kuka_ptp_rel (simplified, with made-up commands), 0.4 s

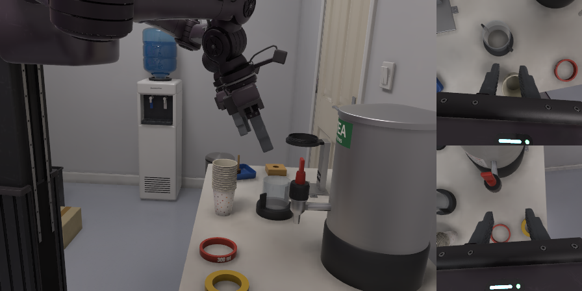R joints 71 38 -76 108 -82 -35 -34, 520 -108 290, 42 5 -91, 11 -99 0, 50. L joints 57 55 -71 121 -73 -39 -46, 458 168 249, 41 -7 -91, -16 -99 0, 30. Torso joints 901. Base. Camera 529 -835 475, -14 96 -26, 99 15 3

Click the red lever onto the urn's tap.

END
